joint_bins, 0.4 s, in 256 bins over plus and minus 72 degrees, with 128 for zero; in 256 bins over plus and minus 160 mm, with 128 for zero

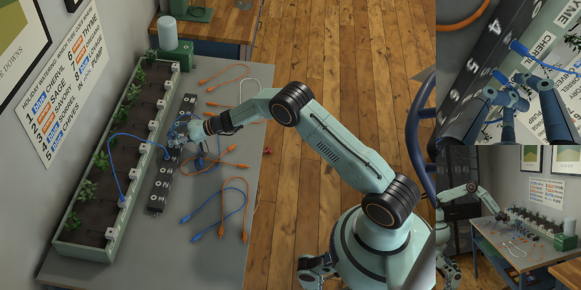R joints 33 56 81 117 44 -144, 682 -293 890, 89 13 -44, 43 11 89, 27, tips 0 26 109, 17 9 146, -17 9 147. Torso joints 275. Base. Camera 342 663 2072, 11 -63 -77, -98 -17 1

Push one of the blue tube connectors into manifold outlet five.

128 128 128 128 128 128 0 128 129 126 115 121 122 142 120 122 128 128 128 128
